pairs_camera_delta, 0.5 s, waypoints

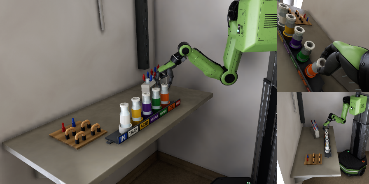R 145 -41 1367, 4 94 33, -99 -2 17, 32, tips 16 23 124, 24 70 125, 6 70 125, -10 43 56. Base. Camera 1344, -4 -94 -33

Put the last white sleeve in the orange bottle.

position x=+1 y=+0 z=+0 rotation rx=+0.0 ry=+0.9 rz=+0.1 grip=+6 thumb thumb_x=+0 thumb_y=-4 thumb_z=+0 index index_x=+0 index_y=+4 index_z=+0 middle middle_x=+0 middle_y=+4 middle_z=+0 ring ring_x=+0 ring_y=+0 ring_z=+0
